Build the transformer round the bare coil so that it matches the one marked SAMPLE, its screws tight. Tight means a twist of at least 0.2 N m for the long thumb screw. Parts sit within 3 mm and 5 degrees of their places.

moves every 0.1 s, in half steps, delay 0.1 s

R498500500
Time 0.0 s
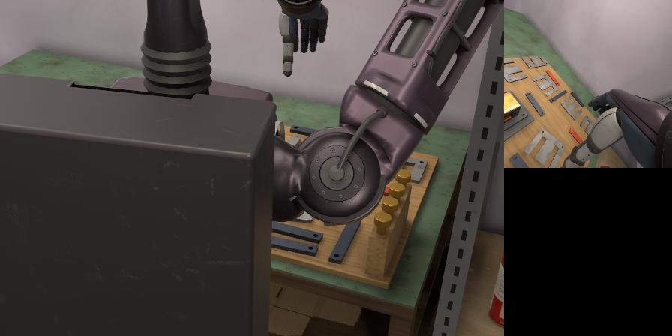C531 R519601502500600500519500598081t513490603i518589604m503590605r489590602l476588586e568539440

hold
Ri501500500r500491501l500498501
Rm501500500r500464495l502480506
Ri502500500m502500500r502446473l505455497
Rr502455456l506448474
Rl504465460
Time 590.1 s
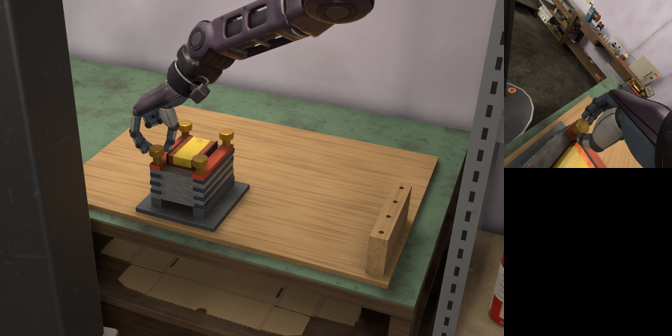C531 R465640502500600500401500511024t510520604i519559605m506554605r491536547l482535543e531561466

R500482500t502494500m500510500r500498506l501498505
R500478500t501499500m500502500r500499504l500500503
R498480500
R498488500m500498500r500500502l500500501
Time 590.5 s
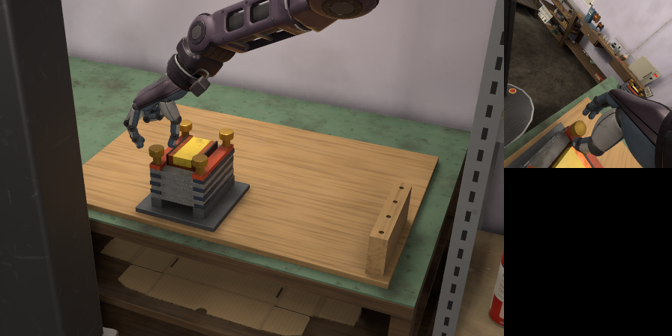C531 R465637502500600500401500511038t513514604i520564606m506565605r492534552l482533548e532559466

Rl500500501
Rr500500502
Rr500500502l501500501
R498500500500498500500i500499499l501499502
R496500500500488500500t500507499i500495499m500497499l501499501
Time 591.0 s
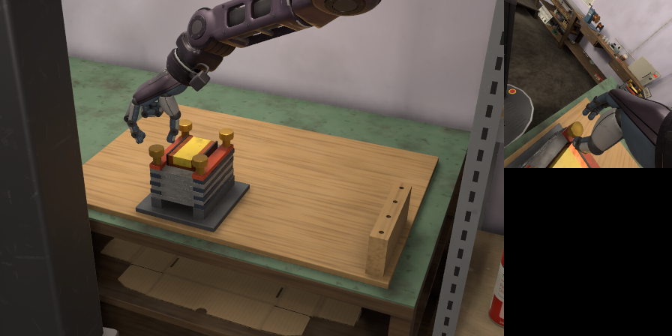C531 R465636502500600500401500511037t513515604i520564606m506564605r492534555l482534549e532559466

R498500498500474500500t500503500i500498500m500497500
R498500498500454500500t500509499i499496500m499496499r500500499
R498502500498438500500t500498501i500501501m500501501r500500501
R498504500498432500500t500498501m500500501r500500501e462498540
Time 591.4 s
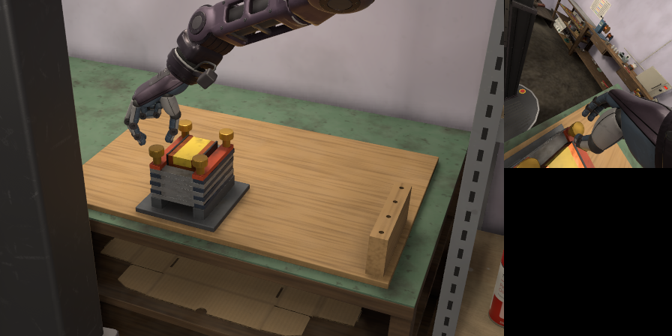C531 R465636502500600500400500491029t513519604i520561605m505561605r492534555l482533550e530559469

R498508498500434500500r500500501
R498514500500452500500t500499500
R498520498500470500500
R498520498
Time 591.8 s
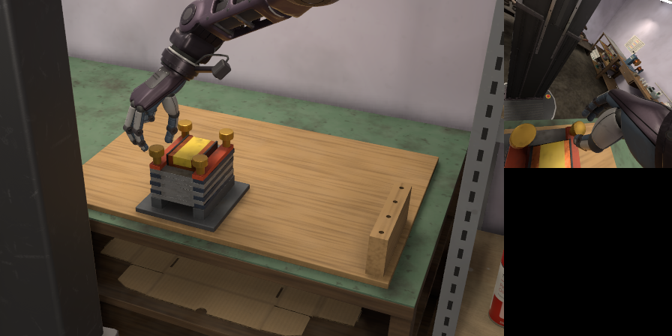C531 R465639502499600499415499447031t513517605i520561606m505561606r492534556l482533550e521560476

R498516498500496498500
R498508500
hold
hold
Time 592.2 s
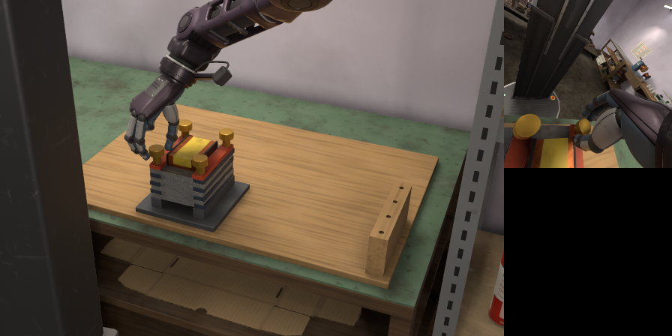C531 R465641502500600499417500444031t513518604i520561606m505561606r492534556l482533550e519561477

R498500498
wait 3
R498500498
hold
hold
Rt500505500i500493499m500494499
hold
Ri500493500m500494500
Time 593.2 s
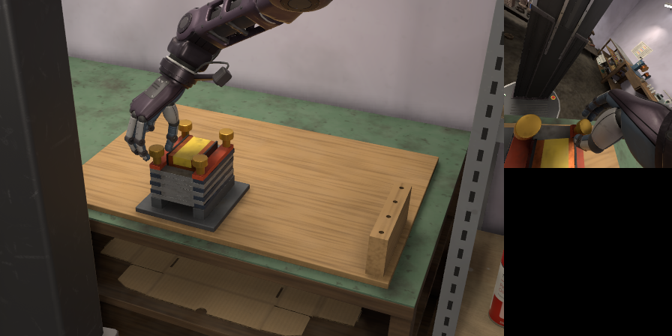C531 R465642501500600499417500444026t513520604i520558606m505558605r492534556l482533550e519562476

Ri500495500m500496500
Rt500499500i500495500m500496500
Ri500494500m500501500
Rt500507499i499497499m500497499r500500499
R500500500t501519495i498493497m499492497r500500498l500500498
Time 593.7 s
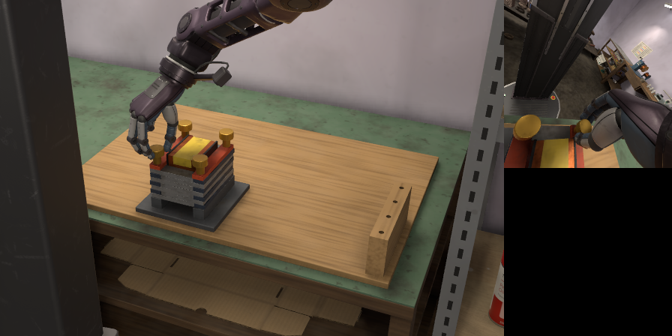C531 R465641501500600499417500444020t513520605i520551606m506555605r492534556l482533550e519562476

Rt502523493i498491496m499490496r500500497
Rl501500498
Ri499489496m500489495r500500498l501501498
Rr500500498
Rr500500498l500500498
hold
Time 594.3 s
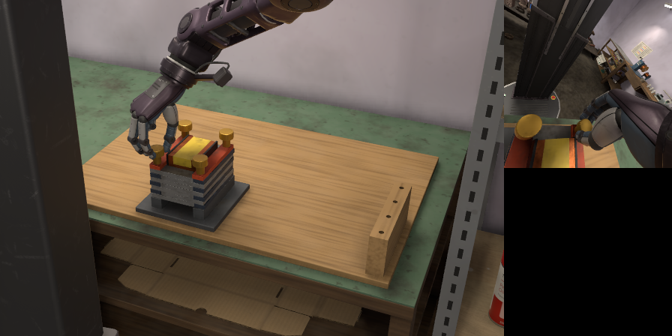C531 R465642501500600499417500444017t513523604i521551605m505554605r492534552l483534547e519562476

Rm499489496r500500498l500500498
R498500500500502500500
R498500500500508500500
R498500500500514500500t501520493r500501498l500501498
R498500500500518500500
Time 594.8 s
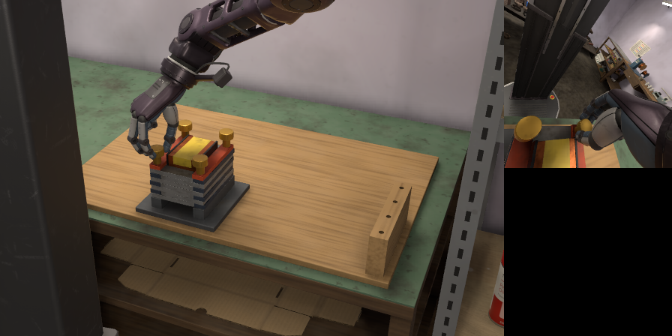C531 R465642501500600499415500447016t513524604i521551605m505554605r492534550l482533544e520562476

R496500500500520500500t502522492m500488495
R496500500500520500500t504524491i497489496m500486494r500501499l500501499
R496498502502520500500t505527489i497488495m500485493
R496500502500520500500t506529488i497487495m499484493
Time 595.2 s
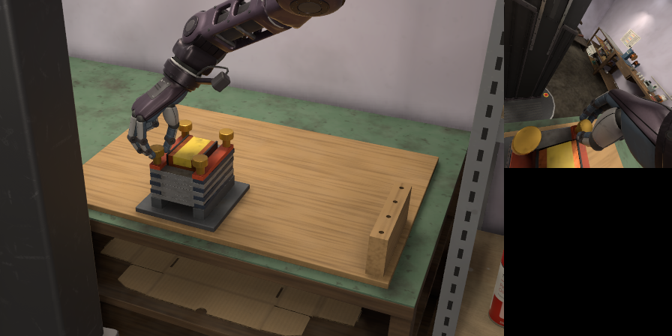C531 R465642501500600499409500460016t510523604i520550605m506554605r492535548l482535543e522562473

R496500502500518500500r499501499
hold
R496500502500504500500
Rt509529488
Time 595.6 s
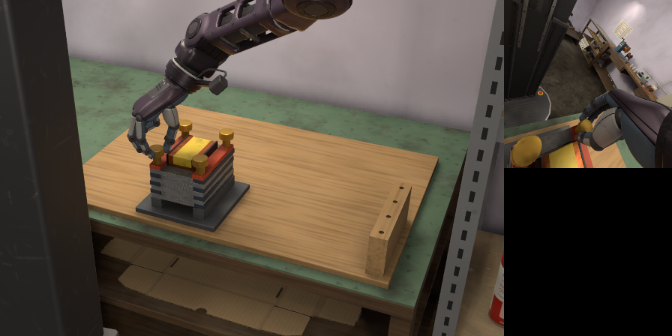C531 R465642501500600499405500469016t509524604i521549605m505554605r491536547l482535542e524562472

hold
R498500502500502500500
R496500502500508500500e506494500
R496500502500514500500t510529487m499484492
R496500502500512500500
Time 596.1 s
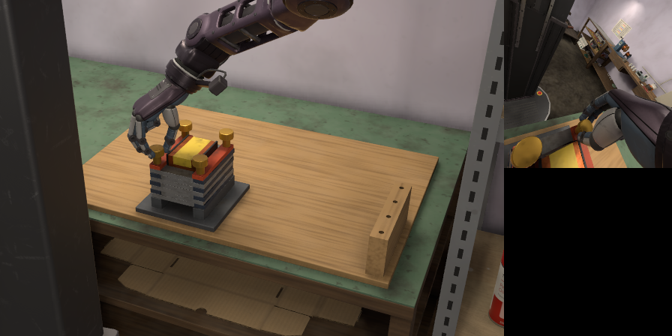C531 R465642501500600499404500471015t509524604i521549605m505554605r491536547l482535542e525562471

hold
Rt512529487
hold
hold
R496498502502508500500
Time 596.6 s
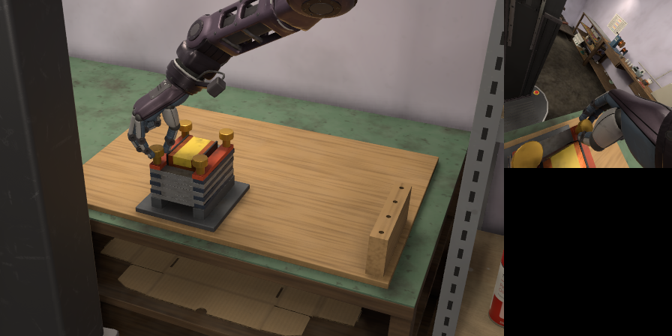C531 R465642501500600499403499476015t509524604i521549605m505554605r491536547l482535542e526561471

R496498502502514500500
R496500502500512500500
Rt513529487m500483492
hold
